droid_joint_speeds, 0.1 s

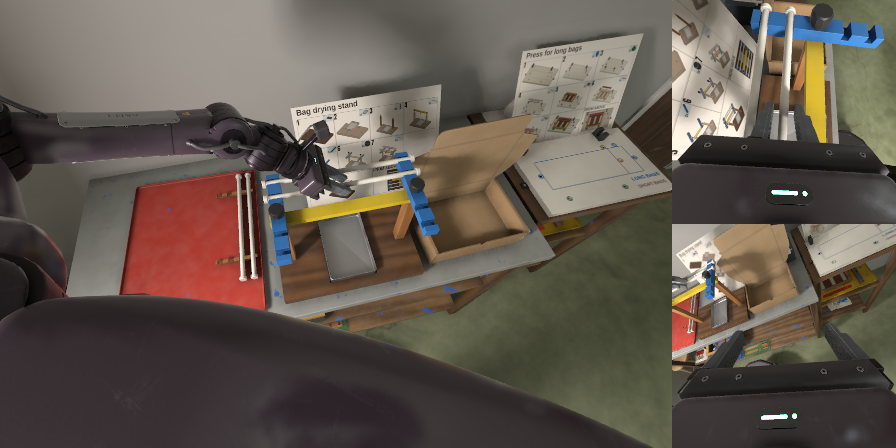R joints 70 132 -88 110 -33 44 -105, 320 -525 404, 64 42 -64, 33 -91 -26, 110. L joints 74 61 -100 104 -26 3 -113, 523 129 250, 35 -61 -71, -87 -50 0, 28. Torso joints 912. Base. Head 17 60. Camera 117 18 806, 47 15 -87, 30 -96 0

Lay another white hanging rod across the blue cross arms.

[0.00, 0.01, 0.00, 0.00, 0.00, 0.00, 0.00, 0.00, 0.15, 0.27, 0.08, 0.25, -0.19, 0.06, 0.06, 0.75, 0.000, 0.000, 0.000, 0.00, 0.00, 0.00]
